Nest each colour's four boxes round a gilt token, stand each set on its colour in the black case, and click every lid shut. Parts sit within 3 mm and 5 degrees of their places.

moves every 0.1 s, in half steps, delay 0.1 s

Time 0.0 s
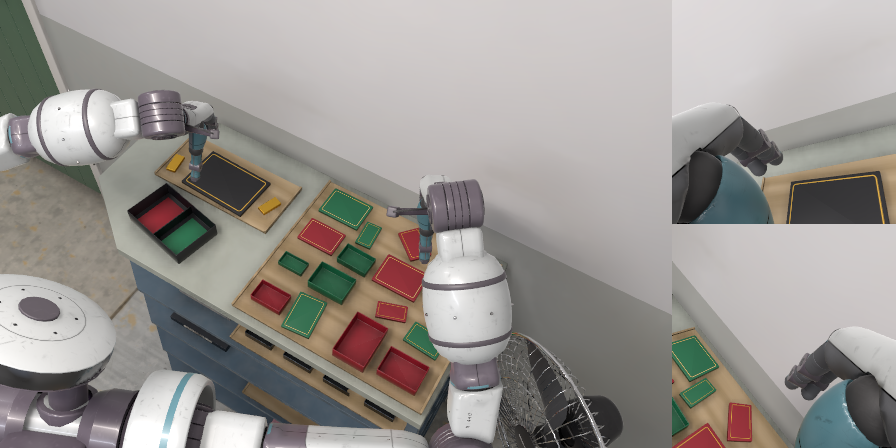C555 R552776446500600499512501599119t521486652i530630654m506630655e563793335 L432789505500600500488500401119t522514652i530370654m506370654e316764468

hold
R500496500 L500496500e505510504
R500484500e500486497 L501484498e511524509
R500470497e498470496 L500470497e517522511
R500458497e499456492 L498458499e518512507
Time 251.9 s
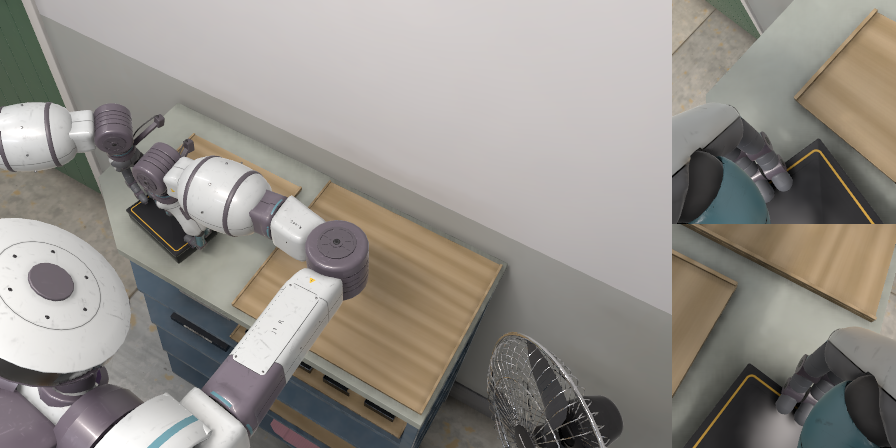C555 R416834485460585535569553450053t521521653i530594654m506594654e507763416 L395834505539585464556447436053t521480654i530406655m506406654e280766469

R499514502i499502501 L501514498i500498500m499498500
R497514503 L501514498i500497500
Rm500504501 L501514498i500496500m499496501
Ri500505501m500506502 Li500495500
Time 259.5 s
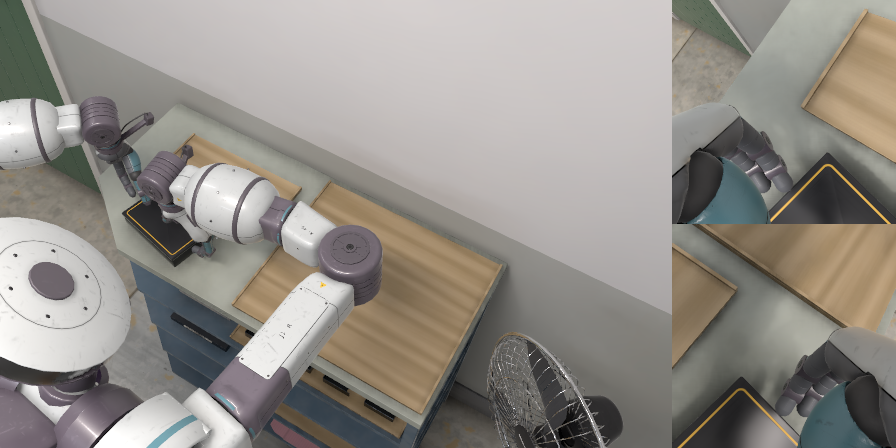C555 R419831477455585529576553461069t521510653i530593654m506606654e515760411 L386830508533585458545447428069t521490654i530408654m506393654e275764464

R526434475i499512501 L475434523i499487501
R527422478i499510500 L475422523i500489501
R524420478i500506500 L475420523i500494500
R521430478 L477428520
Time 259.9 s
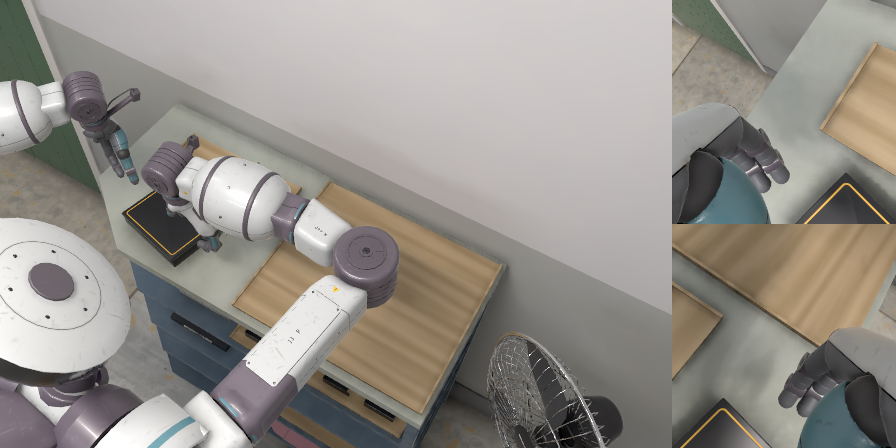C555 R425815472455585529575553462076t521510653i530605655m506606654e521751406 L381814513533585458545447428076t521490654i530395655m506393654e273762462

R517446486 L484444515
R511466493e510474488 L489466509
hold
R500498500
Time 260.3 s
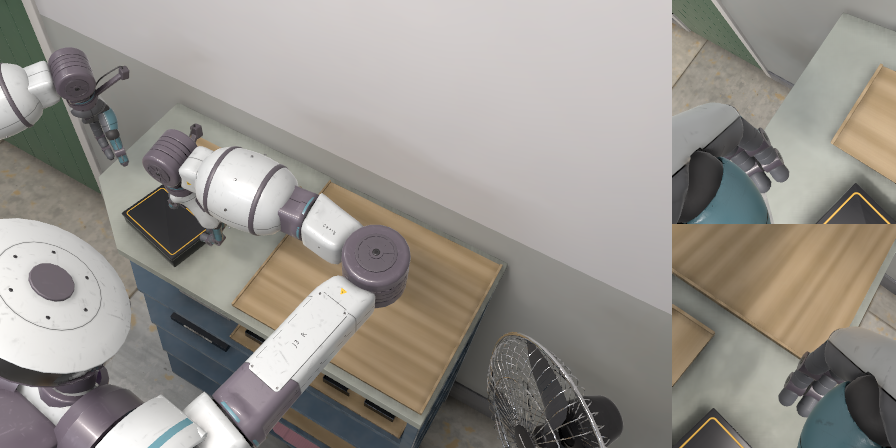C555 R428807470455585529575553462076t521510653i530606655m506606654e523746403 L378806515533585458545447428076t521490654i530394655m506393654e272761462

hold
hold
hold
hold
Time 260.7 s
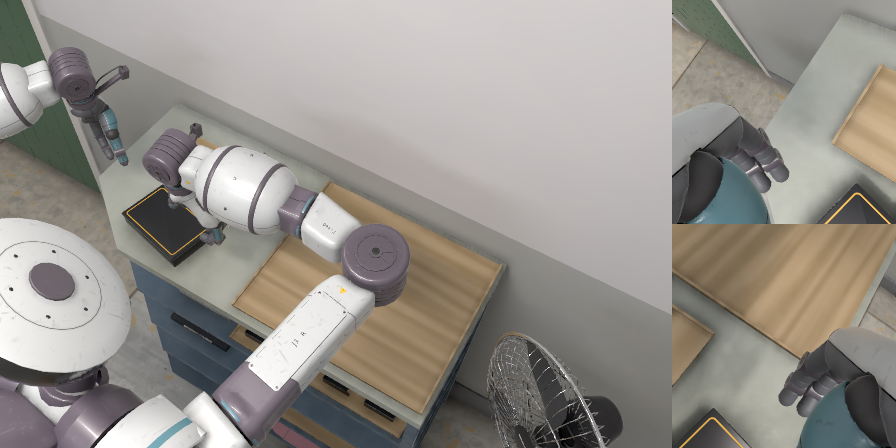C555 R427807470455585529576553461076t521510653i530606655m506606654e523746403 L378806515533585458545447428076t521490654i530394655m506393654e272761462

hold
hold
hold
hold
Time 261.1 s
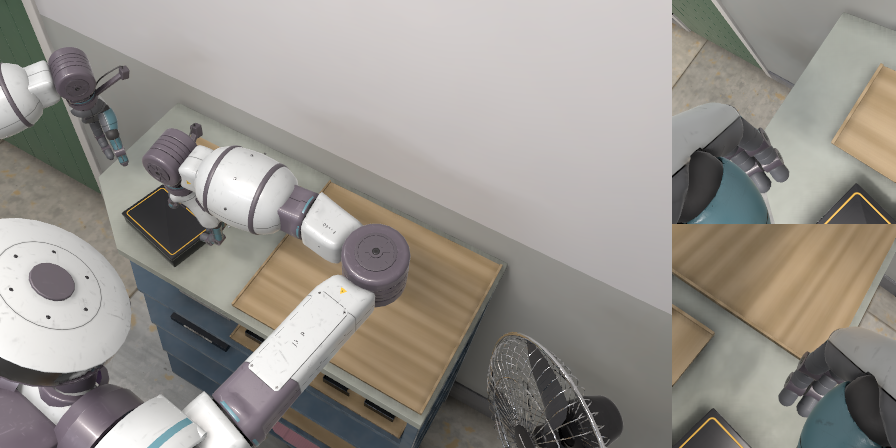C555 R427807470455585529576553461076t521510653i530606655m506606654e523746403 L378806515533585458545447428076t521490654i530394655m506393654e272761462

hold
hold
hold
hold
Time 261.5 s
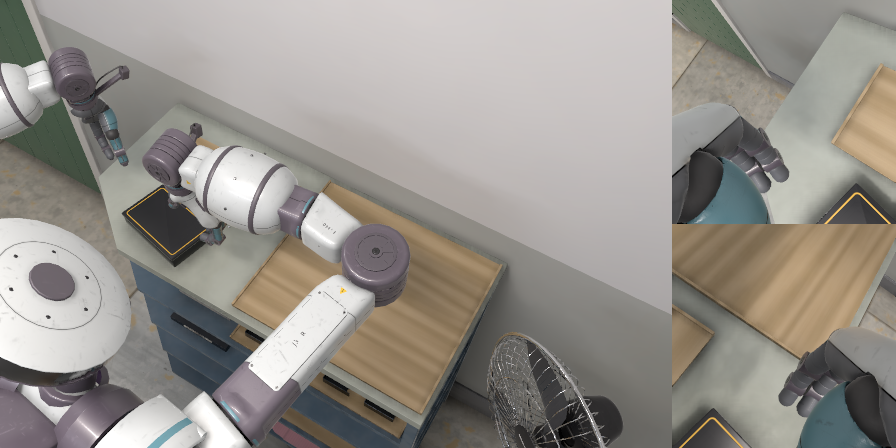C555 R427807470455585529576553461076t521510653i530606655m506606654e523746403 L378806515533585458545447428076t521490654i530394655m506393654e272761462

done
